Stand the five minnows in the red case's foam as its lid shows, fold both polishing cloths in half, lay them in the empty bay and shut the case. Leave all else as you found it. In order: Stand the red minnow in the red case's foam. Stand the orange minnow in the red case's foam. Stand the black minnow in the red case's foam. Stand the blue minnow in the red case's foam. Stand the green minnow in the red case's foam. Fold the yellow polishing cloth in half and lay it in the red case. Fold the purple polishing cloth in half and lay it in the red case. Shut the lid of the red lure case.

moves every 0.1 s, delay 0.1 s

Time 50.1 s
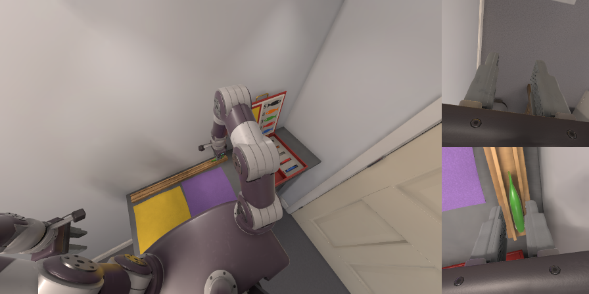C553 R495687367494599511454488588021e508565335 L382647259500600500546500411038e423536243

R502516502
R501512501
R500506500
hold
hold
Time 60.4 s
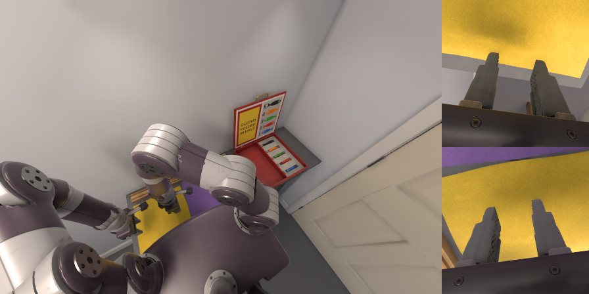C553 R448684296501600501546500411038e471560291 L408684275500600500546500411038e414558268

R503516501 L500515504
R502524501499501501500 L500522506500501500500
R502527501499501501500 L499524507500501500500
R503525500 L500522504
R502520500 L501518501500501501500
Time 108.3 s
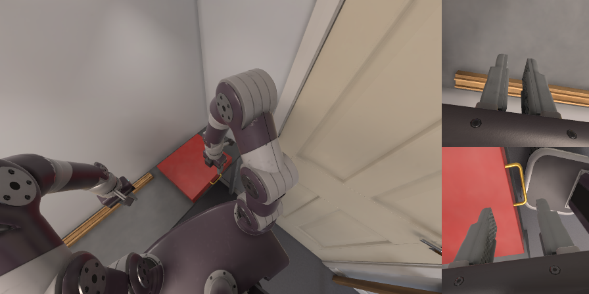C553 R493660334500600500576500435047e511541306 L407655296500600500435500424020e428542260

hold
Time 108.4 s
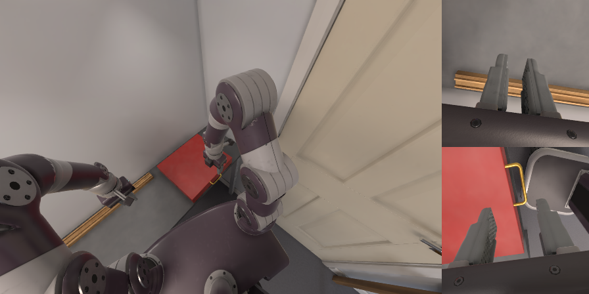C553 R493660334500600500576500435047e511541306 L407655296500600500435500424020e428542260

hold
hold
R501499499
done
